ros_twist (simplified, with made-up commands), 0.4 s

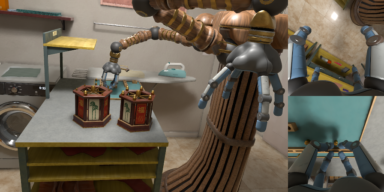R 684 -292 67, 14 2 -99, 57 82 10, 27, tips 0 -23 178, 23 0 179, 0 24 178, -23 0 179. L 201 655 340, 0 0 -100, 0 -100 0, 195, tips 0 110 179, 110 0 179, 0 -110 179, -110 0 179. Base. Camera 511 1218 544, -6 -94 -33, -99 2 10

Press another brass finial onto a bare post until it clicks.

right_twist: {linear: {x: -0.002, y: -0.001, z: -0.075}, angular: {x: 0.00, y: 0.01, z: 0.00}}
right_gripper: {position: 0.028}
right_thumb: {thumb_x: 0.000, thumb_y: 0.000, thumb_z: 0.000}
right_index: {index_x: 0.000, index_y: 0.000, index_z: 0.000}
right_middle: {middle_x: 0.000, middle_y: 0.000, middle_z: 0.000}
right_ring: {ring_x: 0.000, ring_y: 0.000, ring_z: 0.000}
left_twist: {linear: {x: 0.000, y: 0.000, z: 0.000}, angular: {x: 0.00, y: 0.00, z: 0.00}}
left_gripper: {position: 0.195}
left_thumb: {thumb_x: 0.000, thumb_y: 0.000, thumb_z: 0.000}
left_index: {index_x: 0.000, index_y: 0.000, index_z: 0.000}
left_middle: {middle_x: 0.000, middle_y: 0.000, middle_z: 0.000}
left_ring: {ring_x: 0.000, ring_y: 0.000, ring_z: 0.000}
cmd_vel: {linear: {x: 0.000, y: 0.000}, angular: {z: 0.000}}
